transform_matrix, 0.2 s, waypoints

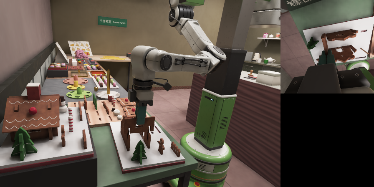R 694 371 118, 0 1 -100, -8 -100 -1, 7. Base. Camera 927 888 404, -38 -87 -31, -92 38 7
matrix: 0.997 -0.078 0.000 0.694 -0.078 -0.997 0.006 0.371 -0.001 -0.005 -1.000 0.118; gripper: 0.007
base: 0.000 0.000 0.000

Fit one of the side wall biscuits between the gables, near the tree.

matrix: 0.997 -0.078 0.000 0.694 -0.078 -0.997 0.006 0.371 0.000 -0.006 -1.000 0.113; gripper: 0.008
